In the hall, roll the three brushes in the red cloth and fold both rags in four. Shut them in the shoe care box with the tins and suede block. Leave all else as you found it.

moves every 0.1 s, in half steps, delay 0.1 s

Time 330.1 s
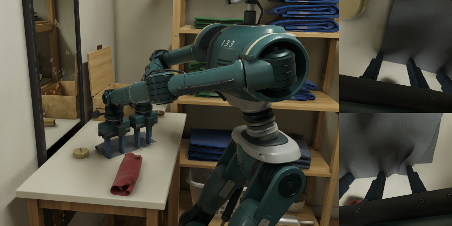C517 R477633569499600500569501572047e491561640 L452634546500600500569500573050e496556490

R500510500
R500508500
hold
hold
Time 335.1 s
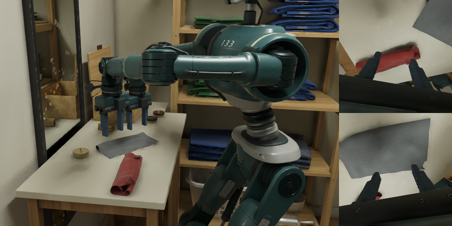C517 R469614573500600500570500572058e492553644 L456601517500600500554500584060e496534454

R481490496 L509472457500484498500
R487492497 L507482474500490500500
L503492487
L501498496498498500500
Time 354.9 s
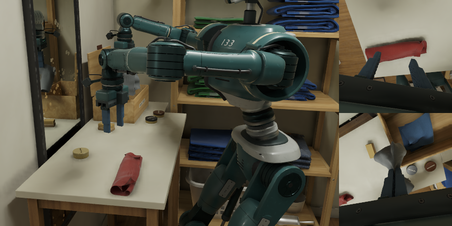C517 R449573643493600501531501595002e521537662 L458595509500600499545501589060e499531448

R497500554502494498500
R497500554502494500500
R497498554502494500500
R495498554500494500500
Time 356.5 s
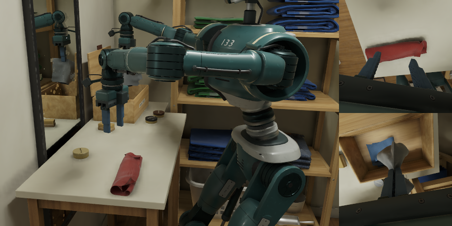C517 R447573689496600501516500599002e515538660 L458595509500600499545501589060e499531448

R503504542
R503504534502500498500
R503504526e482490492 Le500500502
R504502520500500498500
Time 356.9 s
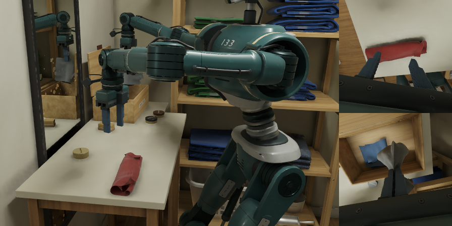C517 R448574697498600501516499599002e510537658 L458595509500600499545501589060e499531448

R503500514
hold
hold
hold
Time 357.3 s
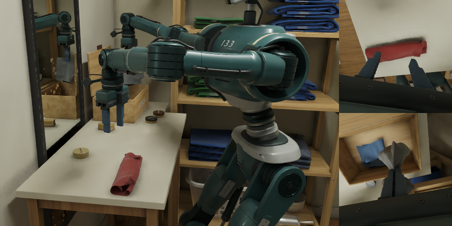C517 R448574699498600500516500599002e509537657 L458595509500600499545501589060e499531448

R500500500
hold
hold
hold
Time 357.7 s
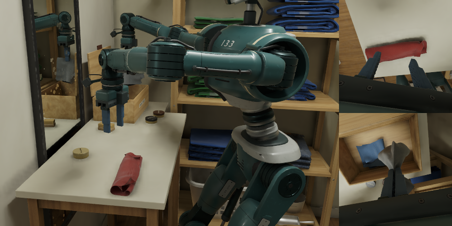C517 R448574699498600500516500599002e509537657 L458595509500600499545501589060e499531448

hold
hold
hold
hold
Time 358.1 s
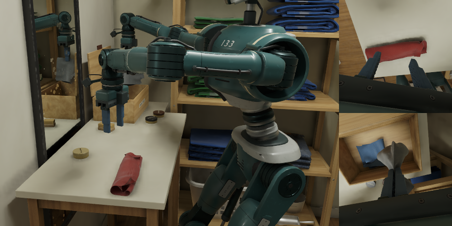C517 R448574699498600500516500599002e509537657 L458595509500600499545501589060e499531448

hold
hold
R498504502
R497508505
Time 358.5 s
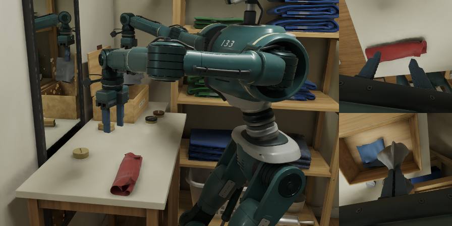C517 R448575699498600500516500599002e509537657 L458595509500600499545501589060e499531448

R495516505500498498500
R493522508
R492524510
R490526510502500498500
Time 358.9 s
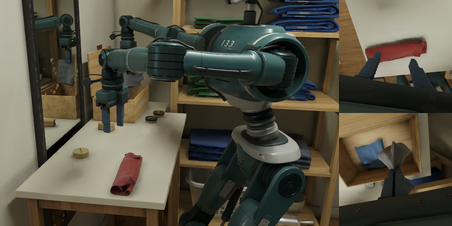C517 R447579701499600500515500599002e506537656 L458595509500600499545501589060e499531448

R491526508
R494526509
R500528510502500500500
R500528508
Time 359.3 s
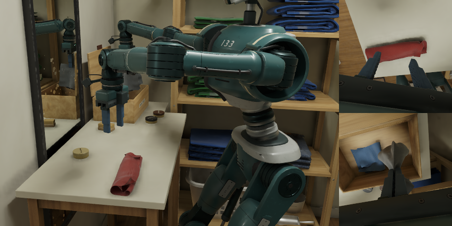C517 R446584703500600501516499599002e502538653 L458595509500600499545501589060e499531448

R502528508502500500500
R499528506502498500500
R502530508504500499500
R502528508504500499500
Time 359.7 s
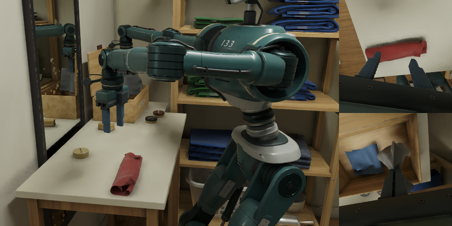C517 R446591704501600503515497599002e501540653 L458595509500600499545501589060e499531448

R502528508
R502528508502500500500
R502530508504500499500
R502528508504500501500
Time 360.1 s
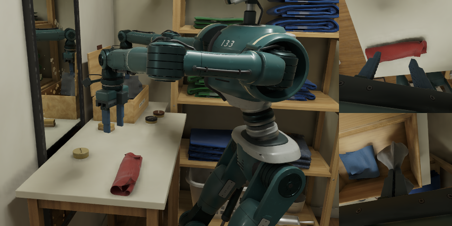C517 R446597706501600505516494599002e501542653 L458595509500600499545501589060e499531448

R501528506
R502528508504500499500
R499528504
R500524500506498499500
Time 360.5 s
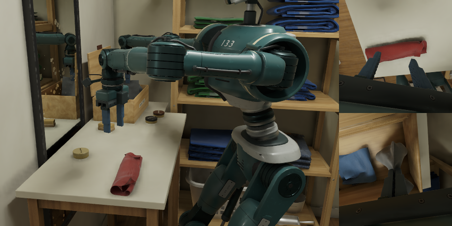C517 R446603707502600508516492598002e501545652 L458595509500600499545501589060e499531448

R498518492506498499500
R499514486508500498500
R498510480508500500500
R499508476508500500500
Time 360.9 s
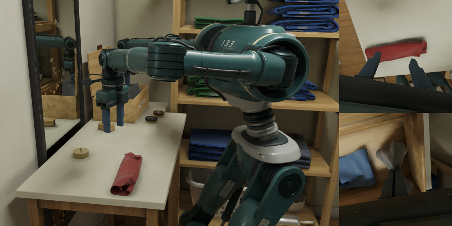C517 R446606704502599514515486598002e507546656 L458595509500600499545501589060e499531448

R499506474506500499500
R496506472506500499500
R496504472508500498500
R499504474508500498500
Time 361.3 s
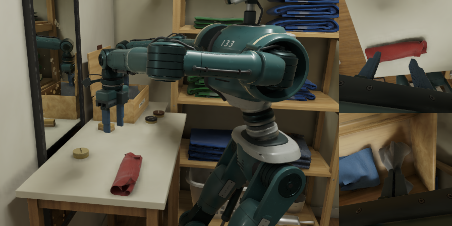C517 R445607699503598519515481597002e511545658 L458595509500600499545501589060e499531448

R499504474506500499500
R497504474506500499500
R497504476508500498500
R499504476508500498500
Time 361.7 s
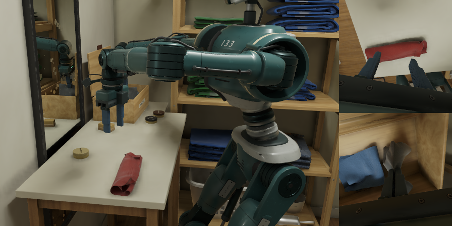C517 R445608693504597523515476596002e513544659 L458595509500600499545501589060e499531448

R498502480
R499502488502500500500
R499502494
R500500498
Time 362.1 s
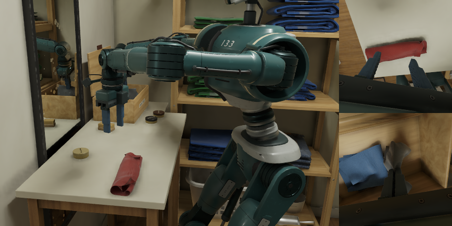C517 R444608690504597526515474595002e514544659 L458595509500600499545501589060e499531448

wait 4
R500500500502500500500
hold
R499502496
R498502492502500500500
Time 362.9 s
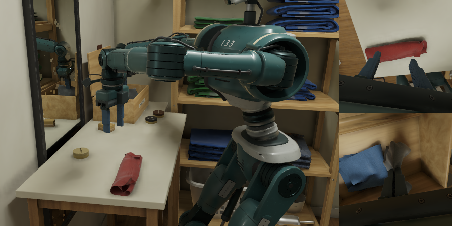C517 R444608690505596526515473595002e514544659 L458595509500600499545501589060e499531448

R499504486506500501500
R498504480508500500500
R497504478506500501500
R497504478506500499500
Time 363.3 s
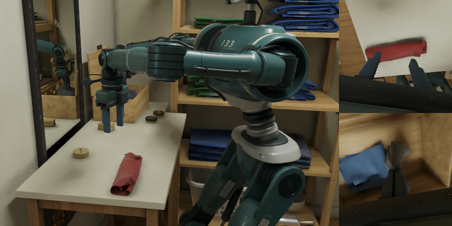C517 R444609687504595530515470594002e514544660 L458595509500600499545501589060e499531448

R497506478506500499500
R497506476506500499500
R497508478506500499500
R497510478504500499500
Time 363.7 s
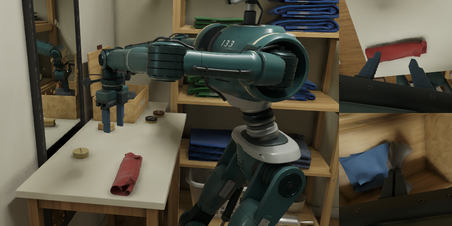C517 R443610682505594534515466593002e513545659 L458595509500600499545501589060e499531448

R500512480504500499500
R500514480
R498514480504500499500
R498512480
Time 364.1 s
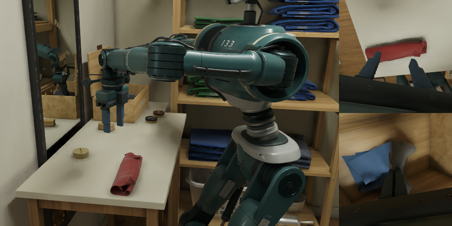C517 R443613677506593536514464592002e512546659 L458595509500600499545501589060e499531448

R499510484
R500506490502500500500
hold
hold
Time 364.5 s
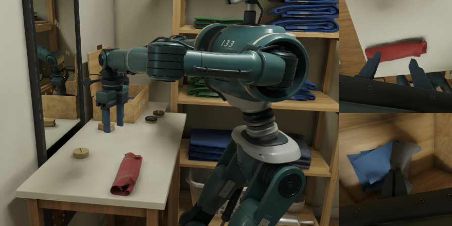C517 R443615675506592538514462591002e512547658 L458595509500600499545501589060e499531448

R500500500
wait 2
R500504498
R500506498
R500512498
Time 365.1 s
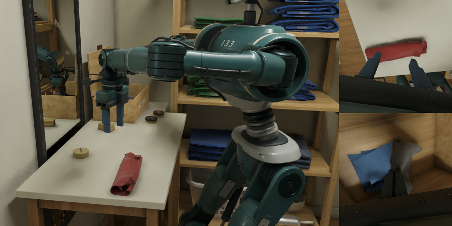C517 R443615674506592538514462591002e511547658 L458595509500600499545501589060e499531448

R499514496
R499518496498500502500
R500518498
R500518502498500500500
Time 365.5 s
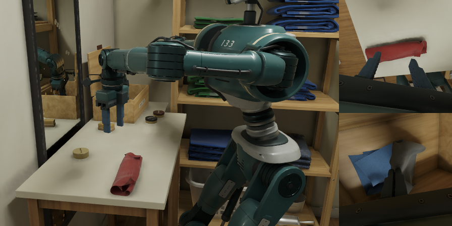C517 R442619674505593537515463592002e511548658 L458595509500600499545501589060e499531448

R499516504496500501500
R499516506
R500514508498500500500
R501512506498498500500
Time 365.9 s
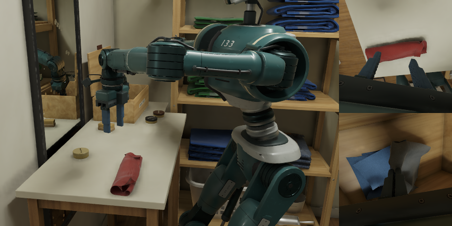C517 R442622675505594535515465592002e511549658 L458595509500600499545501589060e499531448

R501508504
R500504502498500500500
hold
hold
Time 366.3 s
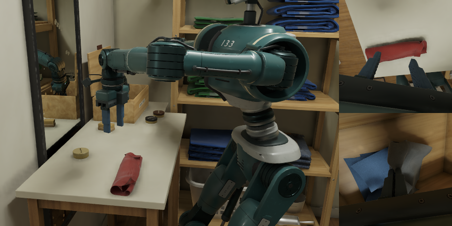C517 R442623675504594534515466593002e511549658 L458595509500600499545501589060e499531448

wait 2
R499500496498500498500
R498502492496500499500
R496502489494500501500e496494499
R496502489494500501500
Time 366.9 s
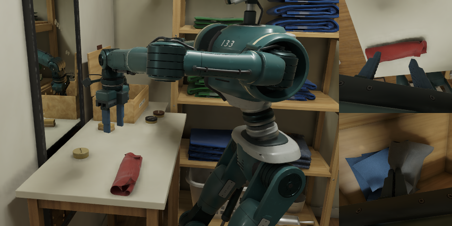C517 R442624674505595532514468594002e510549657 L458595509500600499545501589060e499531448

R496500489494500499500
R498504488492500500500
R497504486492500500500
R498504488492500502500
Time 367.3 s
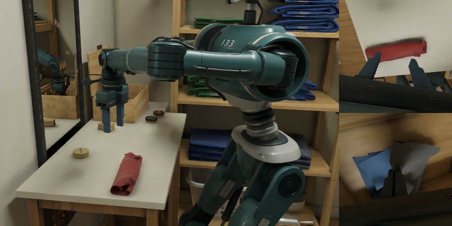C517 R441624672504596527515473595002e510548657 L458595509500600499545501589060e499531448

R495504487492500502500
R495504487490500500500
R497504484488500501500
R497506486488500502500
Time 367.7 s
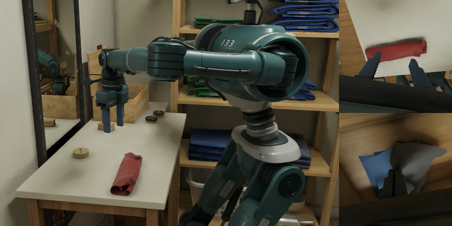C517 R440625669504598520515480597002e509549657 L458595509500600499545501589060e499531448

R498504490490500502500
R497504495492500502500
R499502496
hold
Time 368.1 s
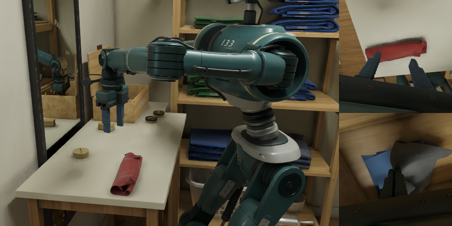C517 R440626667502599514515486598002e509549657 L458595509500600499545501589060e499531448

hold
hold
hold
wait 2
R500500500500500500510
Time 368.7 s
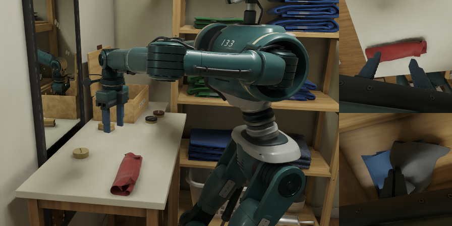C517 R440626667502599514515486598002e509549657 L458595509500600499545501589060e499531448

R500500498498500500504
R499500496496500499506
R499500494494500499500
R498500490492500502515
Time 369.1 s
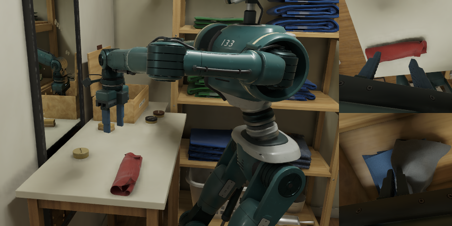C517 R440626666502599511515489598012e509549657 L458595509500600499545501589060e499531448

R498500490490502502500
R498500490490502502509
R498500488490500502500
R498500488490500502500
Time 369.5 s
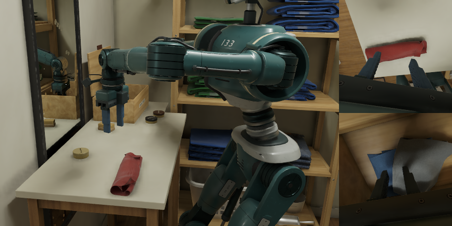C517 R439626664501600504516496599030e510549657 L458595509500600499545501589060e499531448

R498500488488500501500
R499502486486500501500
R499502484486500503500
R497500484486500503500
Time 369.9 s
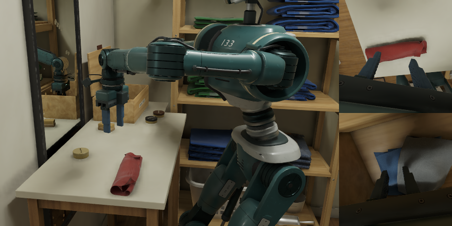C517 R439626661499600495516505599030e510549657 L458595509500600499545501589060e499531448

R497500484486500501500
R499502484486500501500
R499502486488500502500
R500500490492500502500
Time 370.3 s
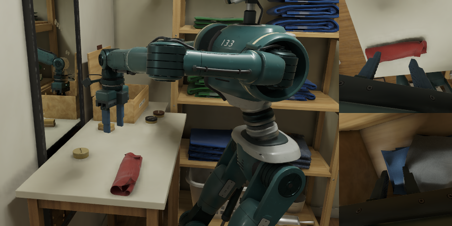C517 R438626658498599486516515598030e510550657 L458595509500600499545501589060e499531448

R499500494494500501500
hold
hold
hold
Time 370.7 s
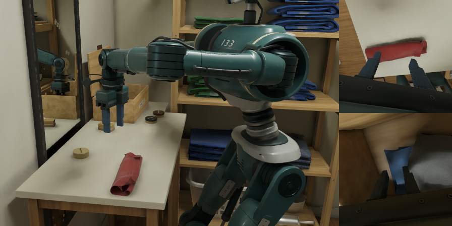C517 R438626657497599483516517597030e510550657 L458595509500600499545501589060e499531448

R500494498
R500486498502500500500
R500474500504500499500
R501464504504500499500
R502460510506500499500
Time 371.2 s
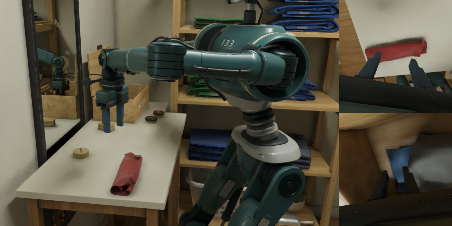C517 R438622657498599485516515598030e511548658 L458595509500600499545501589060e499531448

R503460516510500498500
R505462523512500499500
R506466529512500499500
R504470530512500498500
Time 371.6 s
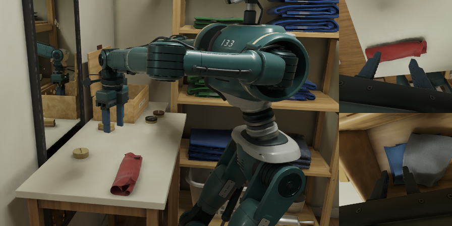C517 R439614661498600492516509598030e513545659 L458595509500600499545501589060e499531448

R504472528512500498500
R503480522510500498500
R503486514506500499500
R501494506
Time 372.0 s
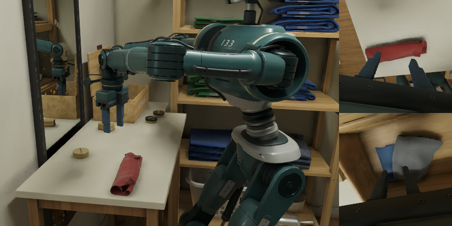C517 R440609666500600499516501599030e513544659 L458595509500600499545501589060e499531448

hold
hold
hold
R502488498502498500500 L502496491
R503472497502496500507 L505492483
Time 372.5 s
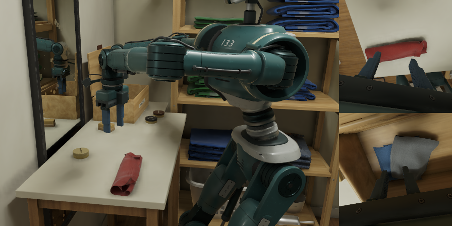C517 R440608666500600500516500599030e513544659 L458595509500600499545501589060e499531447

R505446495500494500500 L509484467
R508430488500492500512 L511478457
R513432473500490500500 L514478450500498500500
R517446454500486500506 L514480448500496500500
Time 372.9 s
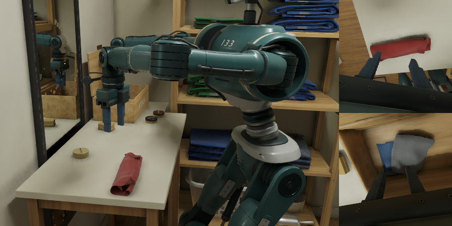C517 R441597664500600500511500599043e516541661 L460591502500600499545501590060e503529440

R518466433500482500500 L512484448500494500500
R521482418500478500506 L510488453500492500500
R524494409500476500500 L511490455500490500500
R525496407500478500506 L511490455500490500500
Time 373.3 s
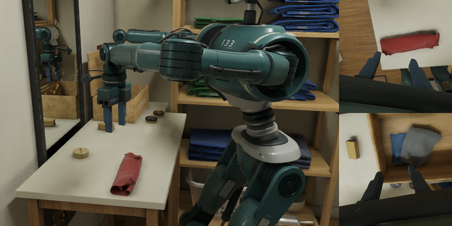C517 R445590649500600501496499600055e519540662 L462588491500600500540500592060e508527432

R525496405500478500500 L510490453500490500500
R524496403500476500506 L510492453500490500500
R524496403498476498500 L511492455500490500500
R525496405498476498505 L511492455500490500500
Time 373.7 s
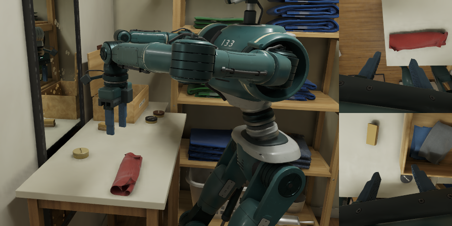C517 R451589629499600501480499598067e517541661 L465586482499600500533500594060e514527424

R523500405500476500500e467508489 L511492457500492498500
R519502406500474500504 L512494461500492498500
R517506404500470500500 L511496465500492500500
R517512404498468498504 L511498467500492500500
